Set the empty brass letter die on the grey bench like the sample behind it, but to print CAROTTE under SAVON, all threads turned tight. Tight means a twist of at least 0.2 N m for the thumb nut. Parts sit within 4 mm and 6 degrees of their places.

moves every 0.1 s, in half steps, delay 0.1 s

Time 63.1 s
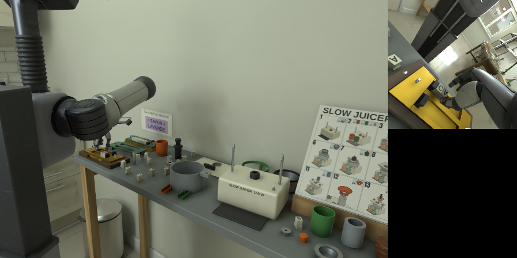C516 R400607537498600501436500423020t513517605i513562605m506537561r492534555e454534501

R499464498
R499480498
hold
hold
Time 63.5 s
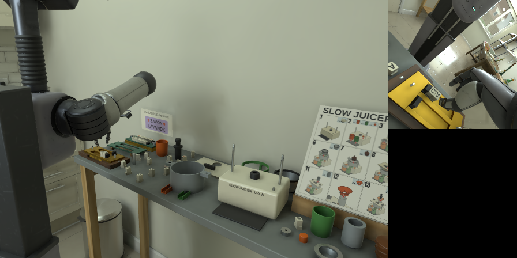C516 R400601537498600501436500423022t512516605i513563605m506537563r492534555e454531501

R497498499
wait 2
R502500499499502498500e504506501
R511500501500506494500e508502497
R522498501498514488500e511498494
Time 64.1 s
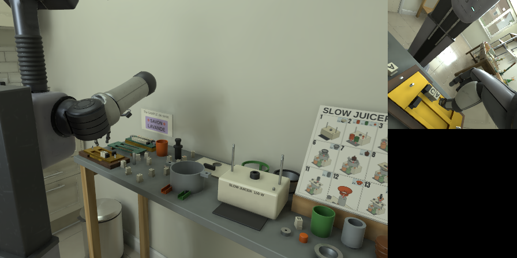C516 R401601537499600501435500424022t512516605i513563605m506537563r492534555e455532501

R534496501497522480500e516494490
R545496502497528473500e521492487
R556496502498536469500e524490484
R566494503499544465500e529488480
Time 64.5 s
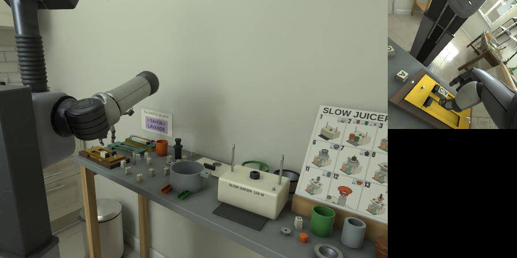C516 R409601537514599499424510435022t512516605i513563605m506537563r492534555e458531498

R577490502499552460500e532486477
R585488501500560456500e537484471
R590486499501568453500e538486468
R594484498503576453500e542486463
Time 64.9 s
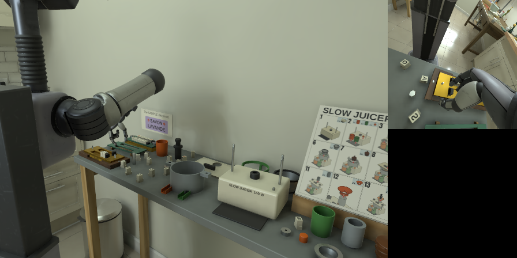C516 R424599537537592490412531465022t512516605i513563605m506537563r492534555e464528494

R596482497507584453500e544486460
R597480495510588454500e544484456
R597480493514594455500e543486452
R597480493518598458500e542488450
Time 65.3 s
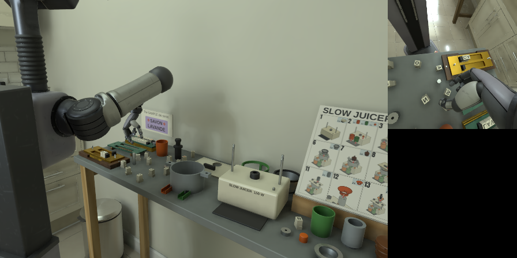C516 R443595536551581470418556514022t512516605i513563605m506537563r492534555e472525486

R592480492523602461500e543490446
R590478493528602465500e540492444
R587478494532602468500e540496442
R583478495535602473500e537498441
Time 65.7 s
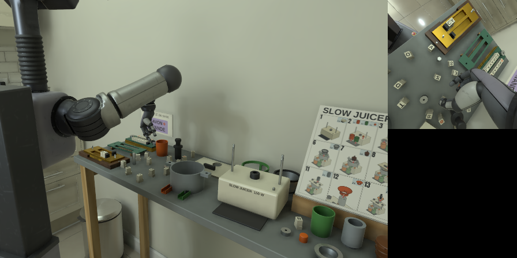C516 R459592535544577453457564564022t512516605i513563605m506537563r492534555e480524476

R578478495539600477500e535500442
R575480496542598482500e533502440
R571478497546592485500e529504442
R565478499547588489500e526508445
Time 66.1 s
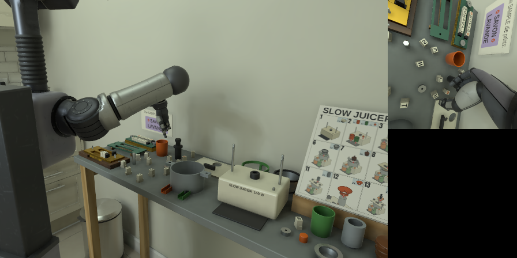C516 R473589534524585452512546588022t512516605i513563605m506537563r492534555e486524466

R561476500548582492500e523508448
R556478502547576495500e521510451
R549478502546568497500
R542478501542560501500
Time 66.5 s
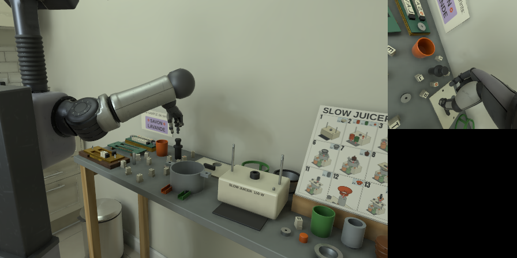C516 R483585535508595471555520581022t512516605i513563605m506537563r492534555e490526457

R538480500539552502500
R532482500534544501500
R527484499528536501500
R519486500523528501500
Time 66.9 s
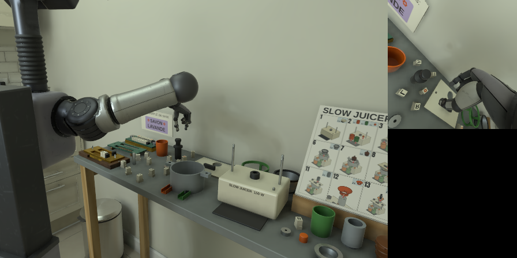C516 R489582536501600492576504565022t512516605i513563605m506537563r492534555e492528451

R513490500518520502500
R506492500511512501500
hold
R500498500
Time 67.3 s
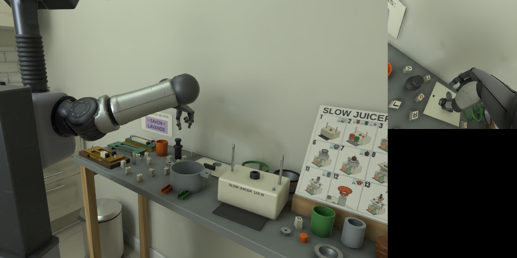C516 R491581536500600500582500558022t512516605i513563605m506537563r492534555e492528449

hold
hold
R498518501
R497538499
R497570499
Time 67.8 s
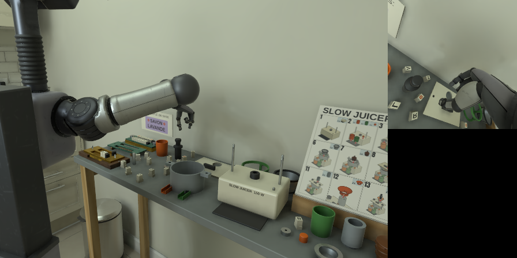C516 R491584536500600500582500558022t512516605i513563605m506537563r492534555e492529450

R498590501
R498604501
R497600499e504532520
R497580499
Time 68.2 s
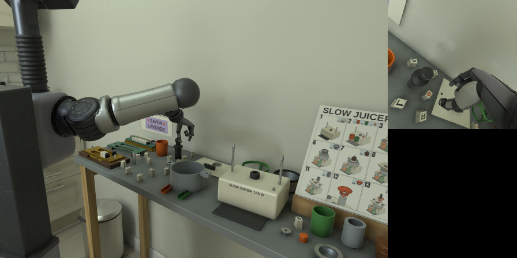C516 R491601536500600499582500558022t512516605i513563605m506537563r492534555e493533453

R497556499
R498530501
hold
hold
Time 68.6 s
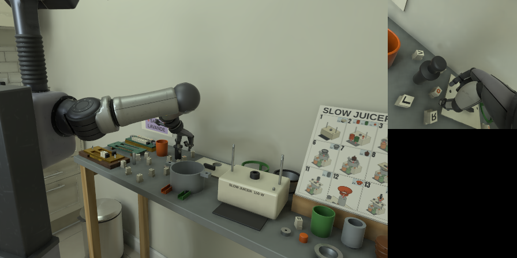C516 R491608536500600500582500558022t512516605i513563605m506537563r492534555e493536455

R497498499
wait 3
R497510505t500504500i500497500
R497522509t500508499i500493499m500500498r500500499
R495532510t500503500i500498500m499500500r499500500
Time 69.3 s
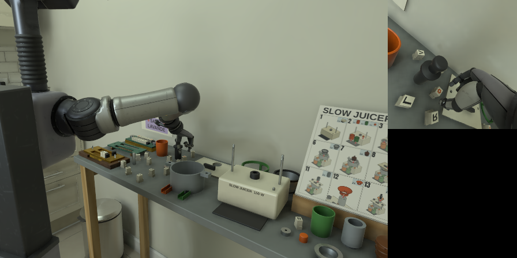C516 R491610537500600500582500558017t513519605i513560605m506537562r492534555e493536457

R496534508t500507499i500494499m500500499r500500499
R497530505502500499500t500503500i500496500m500500501r500500501
R498526501t500503500
Rt500502500i500497500
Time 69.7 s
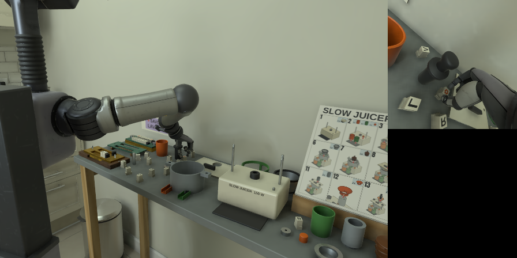C516 R491616538500600500582500558009t513524604i513555605m505537562r492534556e492538459

R498506501t500503500i500497500
R498500501t500503500i500496500
Rt500499500i499500500
Rt501505499i501495499m500500499r500500499
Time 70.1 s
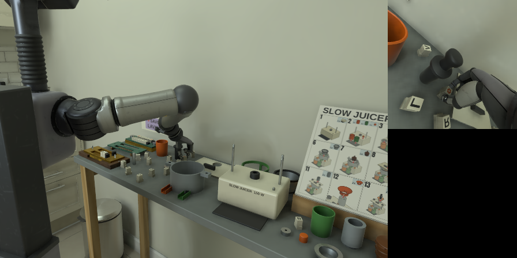C516 R491617538500600500582500558008t513525604i513553605m505537562r491534556e492538460

Rt501511497i502490497m500500497r500500497
Rt501514496i502488496
Rm500500497
Rt501514496i502487496m500500497r500500498
R498494501r500500498
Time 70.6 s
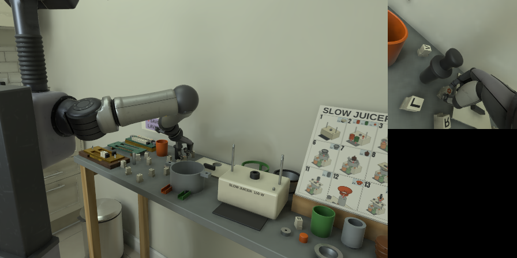C516 R491617538500600500582500558005t513527604i513552605m506537559r492534553e492538460

R497476499m500500497r500500498
R497452499
R497416499t501513496m500500498r500500498
R490390501m500500498
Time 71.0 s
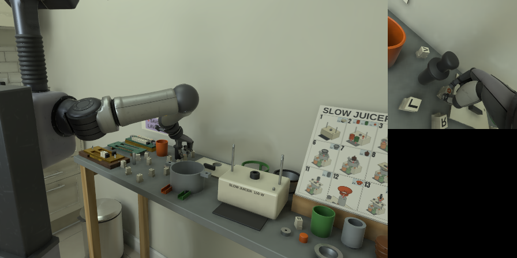C516 R491612538500600500582500558005t513527604i514552605m506537556r492534551e492535457

R456394502499496503500e495466485
R413416506496490506500t502513496m500500498r500501498e488466508
R376452508494486506500e482472534
R358476512494484506500e474472555
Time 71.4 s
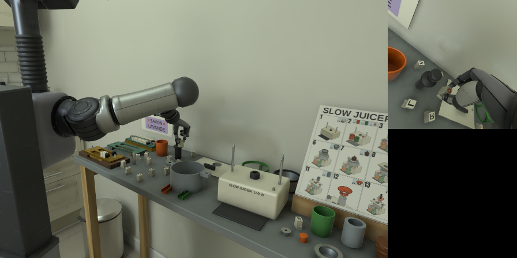C516 R482595539498600499580502560005t513527604i514552605m506537554r492534549e491529458

R349494510494484506500e466474568
R348500511494484508500m500501499r500501499e458474575
R347500509492484509500e451476580
R345500510492484507500e443478582
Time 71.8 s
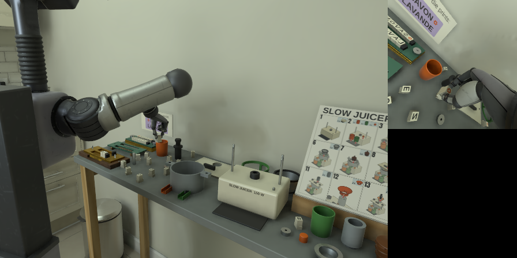C516 R456594540495600495573507568005t513527604i514552605m506538553r491535547e483525470

R345498510494484506500e435482583
R345500510494484506500e428486581
R347502509494482506500e421492579
R353510509492484507500e418500576
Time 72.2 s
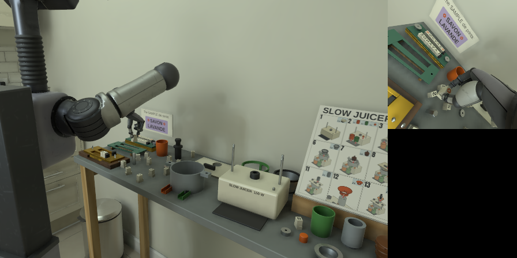C516 R428594542492599490566513574006t513527604i514552605m506538552r491536547e471522485

R384540507494488506500e431518565
R423570505497492505500e450534553
R463578502e472540537
R487564500
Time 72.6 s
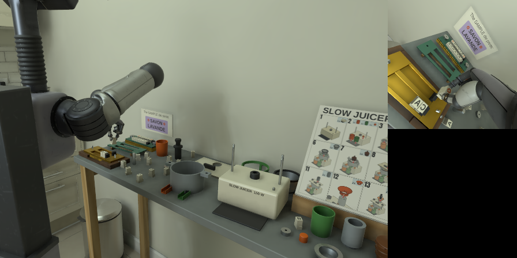C516 R409602543490598486560518578006t513527604i514552605m506538552r491536547e460526496

R497536499
R499516498500500500500
hold
hold
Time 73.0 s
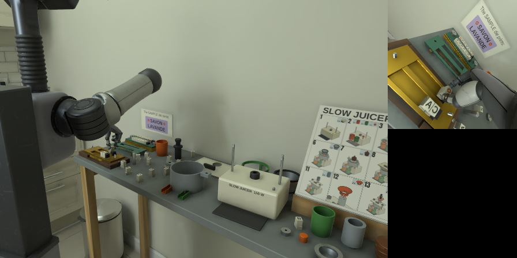C516 R409608543489598486560518578006t513527604i514552605m506538552r491536547e459529497

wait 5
R501500497
R503504497499504498500
R506506494499508498500
R504508494499508498500
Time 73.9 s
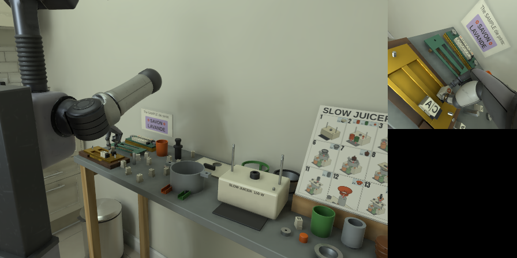C516 R409609543489598486561518577006t513527604i514552605m506538552r491536547e459529497

R503508495
R501506497
R501504502
R501502502502500499500
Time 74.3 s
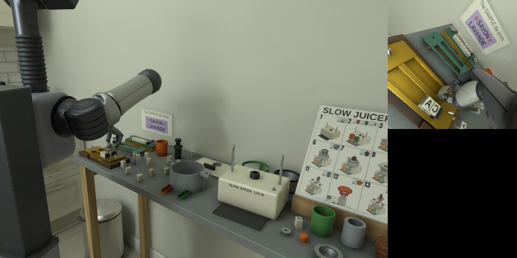C516 R410610542490598486563518576006t513527604i514552605m506538552r491536547e459529497

R501500502503500497500
R497500499508500493500
R497500497515500489500
R494502494520500485500
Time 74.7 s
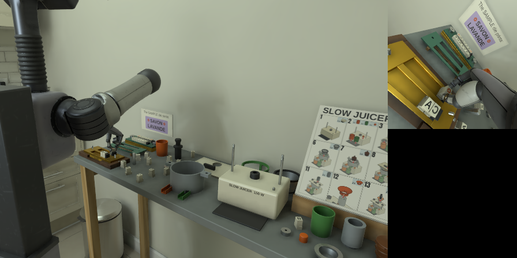C516 R410611542493599490563512577006t513527604i514552605m506538552r491536547e458529498

R495504491520500483500
R496506493515500487500t503513496i501487495
R496508495
R497508497
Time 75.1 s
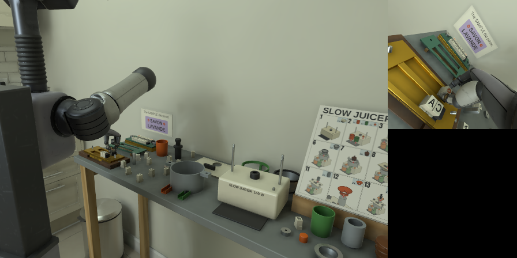C516 R409612541501600500564500577006t514527604i513552605m506538552r491536547e454528500

hold
hold
hold
Rt501510497i502491497
Rt500503499i500497499
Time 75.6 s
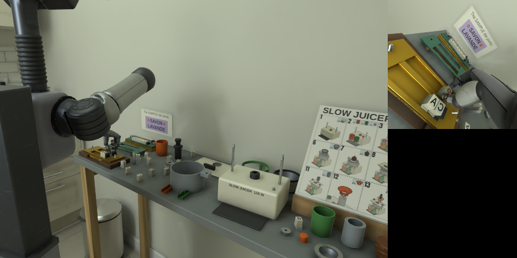C516 R409612541501600500564499577007t514526604i513553605m506538552r491536547e453528500

Rt500499500i500501500
Rt500498500i500502500
Rt500497500i500503500
hold
Rt500497500i500501500m500500501r500500501
Ri500501500m500499505r500499504
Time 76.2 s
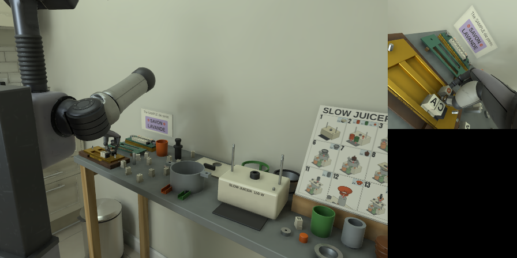C516 R409612541501600500564500577011t514523604i513556605m506538552r491536547e453528500

R500496500t500496500i500504500r500499504
R500480500t499494500i500507500m500500505r500499505e509498495
R506466498500504500500t499494500m500500505r500499504e513488489
R532464495500522500500m500500504r500499504
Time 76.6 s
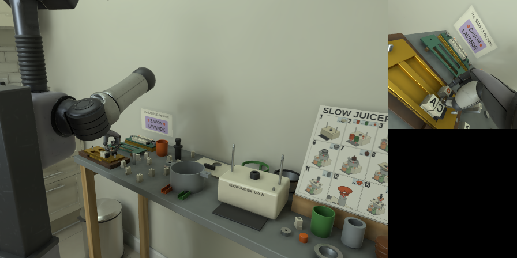C516 R409611541501600500564500577018t513518604i513561605m506537558r492534552e455527499

R566474495500544500500m500499503
R593484494501562502500
R608488495501572502500e542504475
R606492494500570500500e544506475
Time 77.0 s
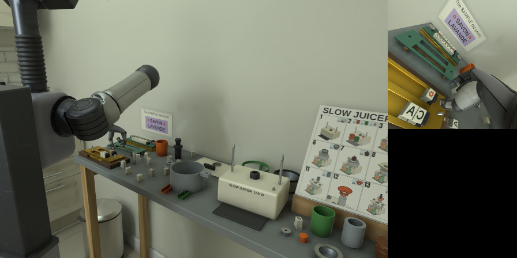C516 R421606541500600500582500557021t513516604i513563605m506536562r492534555e461525495

R595496493500562500500e535512480
R563508494499542498500
R535518497500524500500
R512516498499510498500
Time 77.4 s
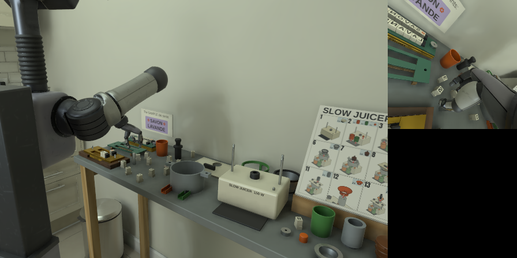C516 R437607540500600500596500526021t513516604i513563605m506536562r492534555e466528492

hold
hold
R497500499
hold
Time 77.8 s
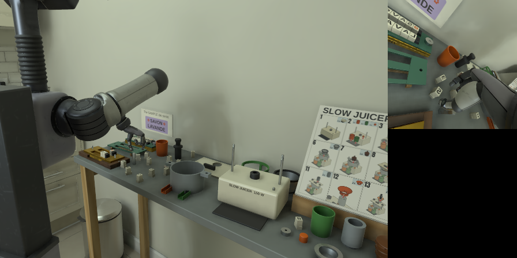C516 R438608540500600500597500524021t513516604i513563605m506536562r492534555e466528493

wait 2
R499510504t500505500i500496500
R501522510500502500500
R502532512i500496500
R501534508t500503500i500497500
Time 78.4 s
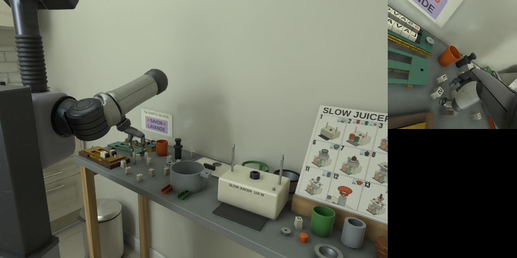C516 R438611541500600500597500523016t513519604i513560605m506536562r492534555e465530494

R499530504
R498526501t500504500i500496500
Rt500504500i500496500
R497508499t500504500i500496500
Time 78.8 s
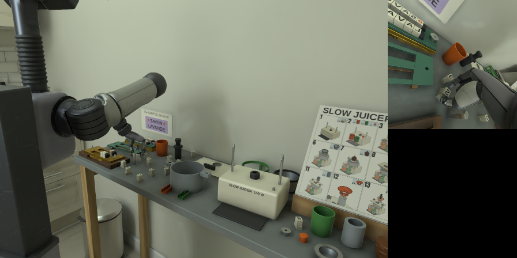C516 R438616542500600500597500523011t513523604i513556605m506536562r492534555e464532496

Rt500504500i500496500
R499500498t500504500i500496500
Rt500502499i500497499
Rt500507497i501492497m500500499r500500499
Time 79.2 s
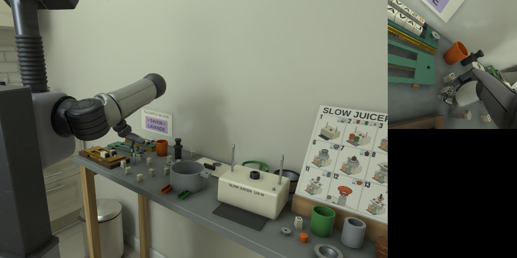C516 R438617542500600500597500523007t513526605i513553606m506536562r492534555e464533496

Rt501513496i502488496m500500497r500500497
Rt501514496i502488496
Ri502488496m500500497
R497494499m500500497r500500498
